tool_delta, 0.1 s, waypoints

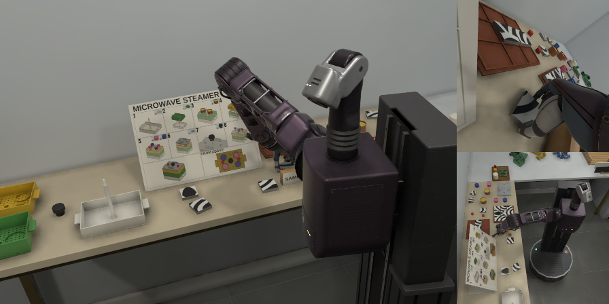R 134 839 1309, 7 99 -10, 82 0 57, 33, tips 13 9 105, 12 73 106, 5 36 61, -8 34 54, -18 33 49. Base. Camera 853, -4 50 86, 100 8 0

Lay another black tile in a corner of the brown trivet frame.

R498493465500500500485t501511499i501488499m500500496r500500497l501500497 B500500500
